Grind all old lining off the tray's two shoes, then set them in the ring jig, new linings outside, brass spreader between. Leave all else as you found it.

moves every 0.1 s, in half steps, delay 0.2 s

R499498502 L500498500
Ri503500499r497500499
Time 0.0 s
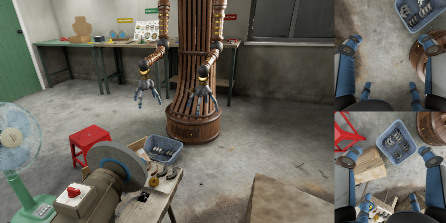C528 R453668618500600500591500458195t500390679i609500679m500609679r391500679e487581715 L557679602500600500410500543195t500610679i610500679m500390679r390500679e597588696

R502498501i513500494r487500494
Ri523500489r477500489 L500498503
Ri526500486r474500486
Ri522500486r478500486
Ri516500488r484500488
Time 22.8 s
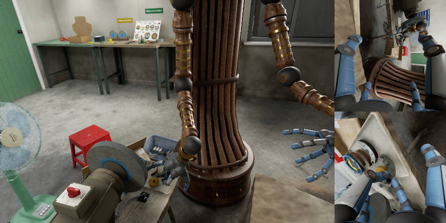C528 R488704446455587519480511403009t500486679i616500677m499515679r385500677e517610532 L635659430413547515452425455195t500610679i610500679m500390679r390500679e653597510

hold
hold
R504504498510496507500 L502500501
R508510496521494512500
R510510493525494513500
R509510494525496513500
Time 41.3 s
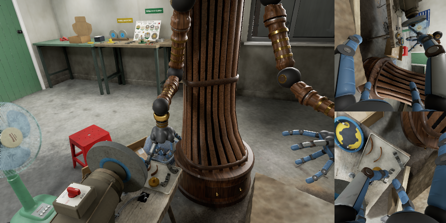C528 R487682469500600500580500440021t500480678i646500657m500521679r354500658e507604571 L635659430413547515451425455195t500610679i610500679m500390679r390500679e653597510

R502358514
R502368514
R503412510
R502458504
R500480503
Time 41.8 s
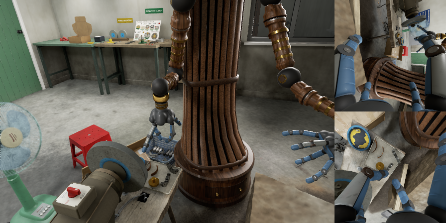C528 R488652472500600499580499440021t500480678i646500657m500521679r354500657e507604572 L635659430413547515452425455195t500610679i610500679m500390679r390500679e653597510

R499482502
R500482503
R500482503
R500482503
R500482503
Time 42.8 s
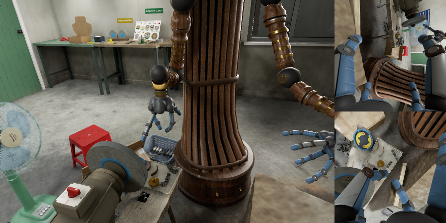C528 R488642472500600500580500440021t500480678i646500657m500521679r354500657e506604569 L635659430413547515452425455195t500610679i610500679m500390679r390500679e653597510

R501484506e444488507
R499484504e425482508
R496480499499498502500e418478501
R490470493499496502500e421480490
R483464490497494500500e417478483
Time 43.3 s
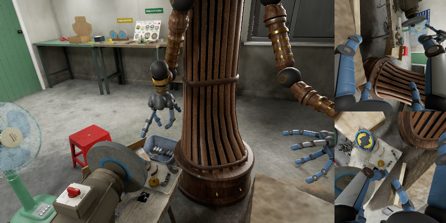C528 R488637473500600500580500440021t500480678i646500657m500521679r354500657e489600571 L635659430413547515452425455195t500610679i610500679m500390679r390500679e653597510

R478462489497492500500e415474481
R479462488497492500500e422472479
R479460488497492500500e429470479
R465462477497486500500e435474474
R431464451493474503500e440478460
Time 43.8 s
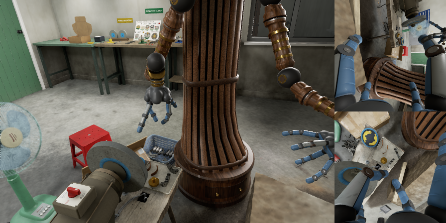C528 R483628470499600499584500445021t500480678i646500657m500521679r354500657e468593566 L635659430413547515451425455195t500610679i610500679m500390679r390500679e653597510

R404470432490466503500e439476452
R392474424489462505500
R390478420490462507500
R391480418490460507500
R398484413491460509500
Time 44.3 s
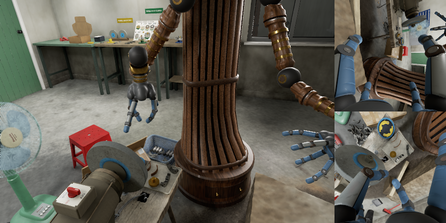C528 R461619453498600493596500471021t500480678i646500657m500521679r354500657e449585554 L635659430413547515451425455195t500610679i610500679m500390679r390500679e653597510

R405488406491458509500
R412494399493458510500
R420500392496458509500e449442417
R430506384497456508500e459444402
R442512378500456507500e473450390
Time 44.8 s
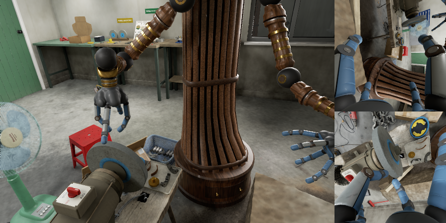C528 R434616426496599487599505509021t500480678i646500657m500521679r354500657e430568534 L635659430413547515451425455195t500610679i610500679m500390679r390500679e653597510

R449518375501456508500e487456380
R454520374501456508500e499454374
R458524379503458507500
R463528390501462506500e524462380
R468534404500468507500e541484390
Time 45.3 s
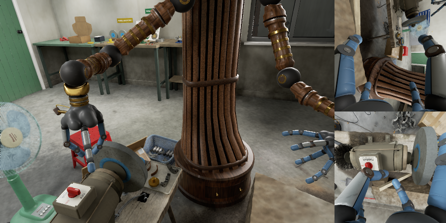C528 R420620392498599489587508549021t500480678i646500657m500521679r354500657e427553501 L635659430413547515451425455195t500610679i610500679m500390679r390500679e653597510

R478544438498478506500e539500420
R486550471499488504500
R490552493
R495552504
R498536506498500503500
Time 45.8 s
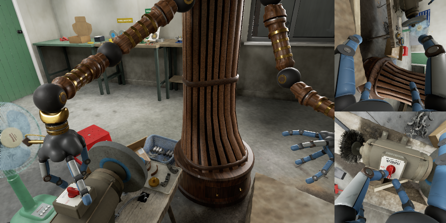C528 R414631372498600490574508567021t500480678i646500657m500521679r354500657e435551481 L635659430413547515451425455195t500610679i610500679m500390679r390500679e653597510

hold
hold
hold
hold
hold
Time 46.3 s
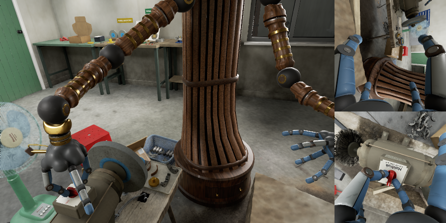C528 R414638372497599489573509567021t500480678i646500657m500521679r354500657e436553482 L635659430413547515451425455195t500610679i610500679m500390679r390500679e653597510

R498498503500532497500
R498498503499562494500
R500498503497574493500m500499499
R500498503497574493500m499499499
R502498504499574492500
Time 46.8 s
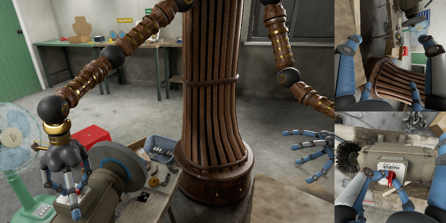C528 R414637372497599490595506529023t500479679i646500657m502522679r354500657e437554482 L635659430413547515451425455195t500610679i610500679m500390679r390500679e653597510

R501498506499576492500t500501500m496498499
R501500506497576493500m494497499e503500492
R502498504497576493500m495497499
R502496501497576493500m496497499e503494490
R502498501499574492500m496496498
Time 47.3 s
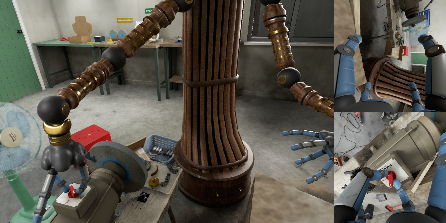C528 R413638373497599490594500466024t500479679i646500657m501523680r354500657e438555482 L635659430413547515451425455195t500610679i610500679m500390679r390500679e653597510

R502496501499574492500e503494490
R502494501497574493500
R499488502497566493500m497496499
R500480503499552494500m500498500
R500458503500530497500
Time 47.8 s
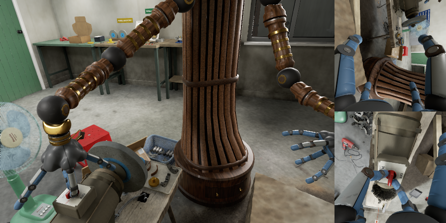C528 R414637373497600490551493414022t500479679i646500657m499521679r354500657e438555481 L635659430413547515451425455195t500610679i610500679m500390679r390500679e653597510

R500446503m499496498
R500460503m500498499
Rm501501500
R502498501500500500500
R502498501
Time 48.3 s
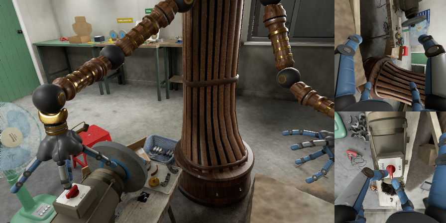C528 R413629373497600491539492408020t500479679i646500657m499519678r354500657e436553482 L635659430413547515451425455195t500610679i610500679m500390679r390500679e653597510

hold
hold
hold
hold
hold
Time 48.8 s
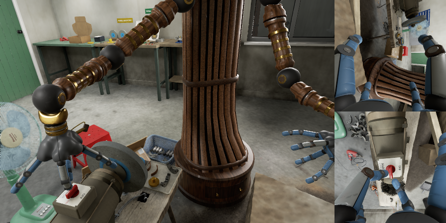C528 R413629373497600491539492408021t500479679i646500657m499520679r354500657e436553482 L635659430413547515451425455195t500610679i610500679m500390679r390500679e653597510

hold
hold
hold
hold
hold
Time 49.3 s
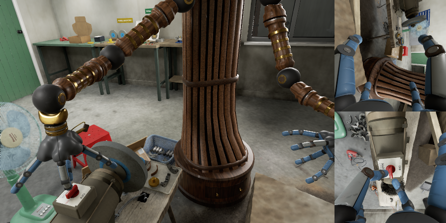C528 R413629373497600491539492408021t500479679i646500657m499520679r354500657e436553482 L635659430413547515451425455195t500610679i610500679m500390679r390500679e653597510

hold
hold
hold
hold
hold
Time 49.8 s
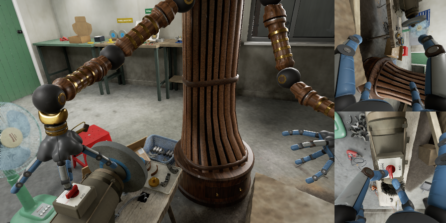C528 R413629373497600491539492408021t500479679i646500657m499520679r354500657e436553482 L635659430413547515451425455195t500610679i610500679m500390679r390500679e653597510

Rt500499500m501501500
Rt500487504i495500504m501513504r505500504
Rt500458509i484500512m500542509r516500512
Rt500438507i472500518m500568505r528500518
Rt500429497i469500517m500570498r531500517
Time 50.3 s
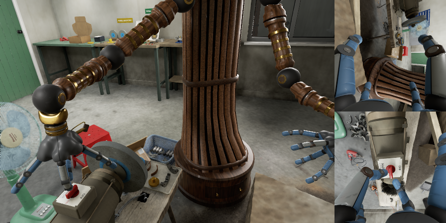C528 R413629373497600491539492408048t500465684i641500661m500533683r359500661e436553482 L635659430413547515451425455195t500610679i610500679m500390679r390500679e653597510

Ri477500511m500554491
Rt500470491m500530492r512500505
Ri496500502
Rt500494498
hold
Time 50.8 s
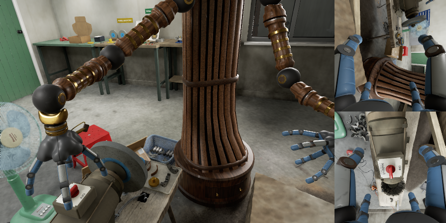C528 R413629373497600491539492408195t500390679i610500678m500608679r390500679e436553482 L635659430413547515451425455195t500610679i610500679m500390679r390500679e653597510

Rt500501500
hold
hold
R514486542497500500500t500506500i494500500m500494500r506500500
R527478583497502500500t500511500i489500500m500489500r512500500
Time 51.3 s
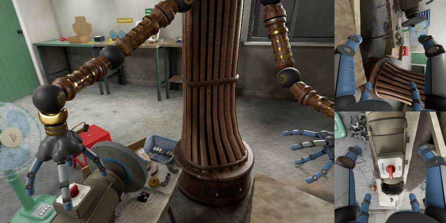C528 R413629373497600491539492408195t500390679i610500679m500609679r390500679e436553482 L635659430413547515451425455195t500610679i610500679m500390679r390500679e653597510

R531472608497502500500t500512500i488500500m500488500r512500500
R537468617496502499500t500509500i489500500m500489500r511500500
R540470624496502499500t500506500i489500500m500489500r511500500
R541470625498502499500t500505500i489500500m500489500r512500500e511550613
R543472626500502500500t500506500i489500500m500489500r511500500e522548607
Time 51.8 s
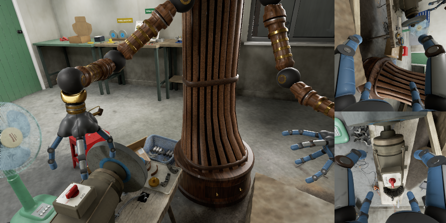C528 R422622400495599486537488408168t500405679i594500679m500593679r407500679e432566513 L635659430413547515452425455195t500610679i610500679m500390679r390500679e653597510

R545478627500502500500t500507500i489500500m500489500r511500500
R549486625501502498500t500508500i488500500m500489500r512500500
R554496621502502497500t500508500i488500500m500488500r512500500
R556504618t500509500i488500500m500488500r512500500e520508603
R560514616504502498500t500509500i488500500m500488500r512500500e493472610
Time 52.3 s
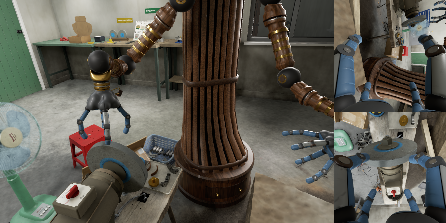C528 R434617433495598483535486407141t500415679i576500679m500576679r424500679e441579544 L635659430413547515452425455195t500610679i610500679m500390679r390500679e653597510

R564524617507504497500t500509500i488500500m500488500r512500500e504476608
R568534615508504496500t500509500i488500500m500488500r512500500e534498598
R572542605508504496500t500510500i488500500m500488500r512500500e548506591
R577554596508506496500t500511500i488500500m500488500r512500500e550506582
R576566583508508496500t500512500i488500500m500488500r512500500
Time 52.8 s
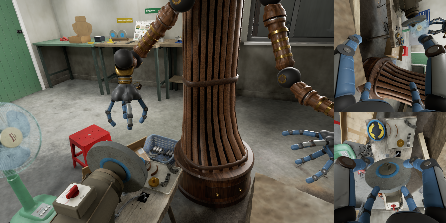C528 R452625462495599486532488406109t500430679i559500679m500559679r441500679e448577574 L635659430413547515452425455195t500610679i610500679m500390679r390500679e653597510

R571576563509512494500t500512500i487500500m500487500r512500500
R566584542508514496500t500512500i487500500m500487500r512500500
R561590521508516496500t500512500i487500500m500487500r513500500
R557592509507518497500t500512500i488500500m500488500r512500500
R555594502507520497500t500512500i494500500m500494500r506500500e536532481
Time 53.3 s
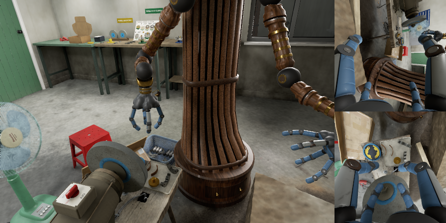C528 R472649477497600493518494402069t500450679i539500679m500539679r461500679e461581585 L635659430413547515451425455195t500610679i610500679m500390679r390500679e653597510

R554594499506520499500t500513500i495500500m500495500r505500500e535532478
R554592497504518498500t500512500e537534475
R554594497504518498500t500502499i493500498m500494498r507500498e540536475
R553594498506520499500t500501500i499500500m500499500r501500500e541536473
R551594497504520501500t500502500e541534470
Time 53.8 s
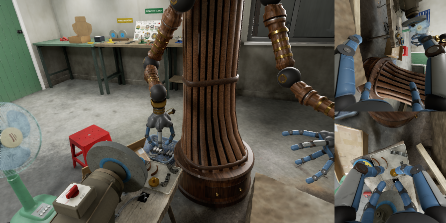C528 R485673476497600498502499400047t500465679i532500679m500532679r468500679e471590580 L635659430413547515451425455195t500610679i610500679m500390679r390500679e653597510

R548592498503518500500e539530469
R540586499503514500500t500503500i501500500m500501500r499500500e535526471
R523568499e523518477
R509546501500502500500e512510486
R502520501
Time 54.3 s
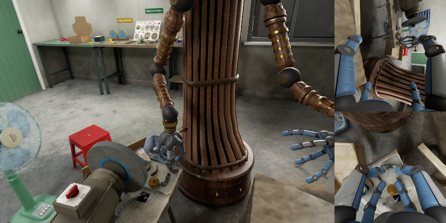C528 R496697475497600503487502401044t500467679i532500679m500532679r468500679e481597572 L635659430413547515451425455195t500610679i610500679m500390679r390500679e653597510

R499504502
hold
hold
hold
R502498501
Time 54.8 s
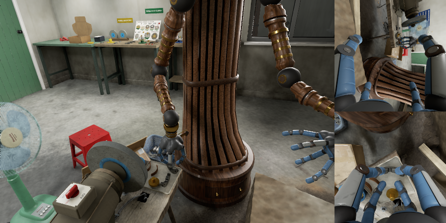C528 R496700475497600503487502401044t500467679i532500679m500532679r468500679e481598571 L635659430413547515451425455195t500610679i610500679m500390679r390500679e653597510

hold
R502498501
hold
hold
hold
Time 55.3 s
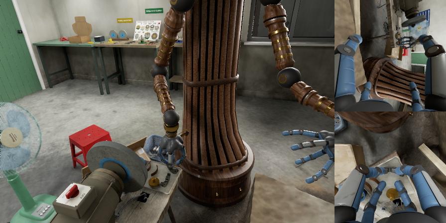C528 R497700476497600503487502401044t500467679i532500679m500532679r468500679e481598572 L635659430413547515451425455195t500610679i610500679m500390679r390500679e653597510

hold
hold
hold
hold
hold
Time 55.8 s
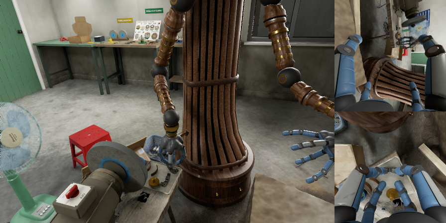C528 R497700475497600503487502401044t500467679i532500679m500532679r468500679e481598572 L635659430413547515451425455195t500610679i610500679m500390679r390500679e653597510

hold
hold
hold
hold
hold
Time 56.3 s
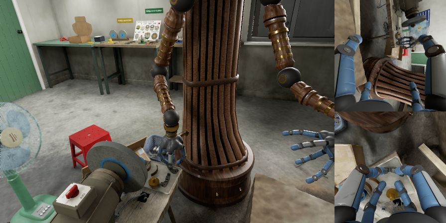C528 R497700475497600503487502401044t500467679i532500679m500532679r468500679e481598572 L635659430413547515451425455195t500610679i610500679m500390679r390500679e653597510

hold
hold
hold
hold
hold
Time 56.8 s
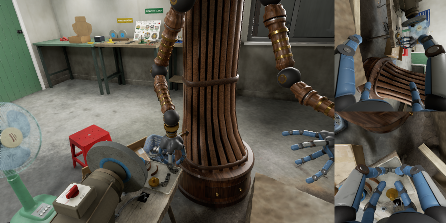C528 R497700475497600503487502401044t500467679i532500679m500532679r468500679e481598572 L635659430413547515451425455195t500610679i610500679m500390679r390500679e653597510

hold
hold
hold
hold
hold
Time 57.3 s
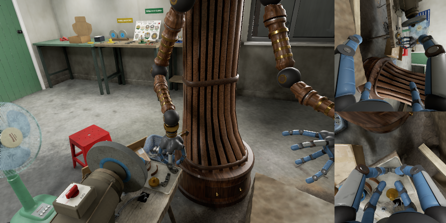C528 R497700475497600503487502401044t500467679i532500679m500532679r468500679e481598572 L635659430413547515451425455195t500610679i610500679m500390679r390500679e653597510

hold
hold
hold
hold
hold
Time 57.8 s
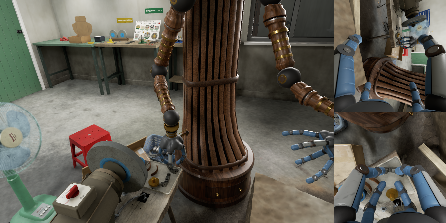C528 R497700475497600503487502401044t500467679i532500679m500532679r468500679e481598572 L635659430413547515451425455195t500610679i610500679m500390679r390500679e653597510

hold
hold
hold
hold
hold
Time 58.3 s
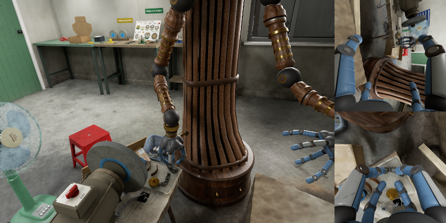C528 R497700475497600503487502401044t500467679i532500679m500532679r468500679e481598572 L635659430413547515451425455195t500610679i610500679m500390679r390500679e653597510

hold
hold
hold
hold
hold
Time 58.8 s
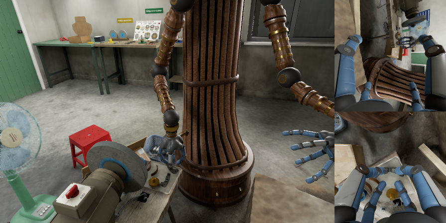C528 R497700475497600503487502401044t500467679i532500679m500532679r468500679e481598572 L635659430413547515451425455195t500610679i610500679m500390679r390500679e653597510

hold
hold
hold
hold
hold
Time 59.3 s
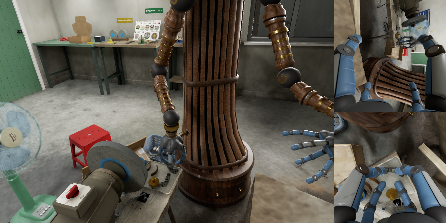C528 R497700475497600503487502401044t500467679i532500679m500532679r468500679e481598572 L635659430413547515451425455195t500610679i610500679m500390679r390500679e653597510

hold
hold
hold
hold
hold
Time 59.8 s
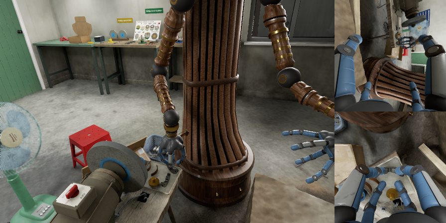C528 R497700475497600503487502401044t500467679i532500679m500532679r468500679e481598572 L635659430413547515451425455195t500610679i610500679m500390679r390500679e653597510

hold
hold
hold
hold
hold
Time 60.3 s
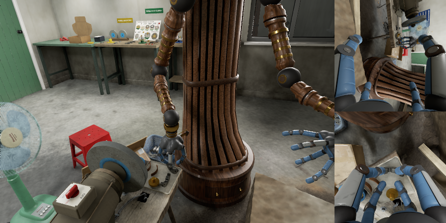C528 R497700475497600503487502401044t500467679i532500679m500532679r468500679e481598572 L635659430413547515451425455195t500610679i610500679m500390679r390500679e653597510

hold
hold
hold
hold
hold
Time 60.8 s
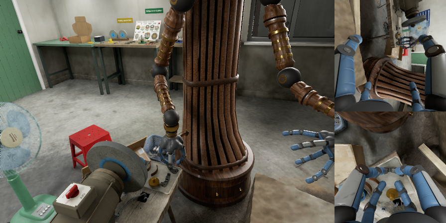C528 R497700475497600503487502401044t500467679i532500679m500532679r468500679e481598572 L635659430413547515451425455195t500610679i610500679m500390679r390500679e653597510

hold
hold
hold
hold
hold
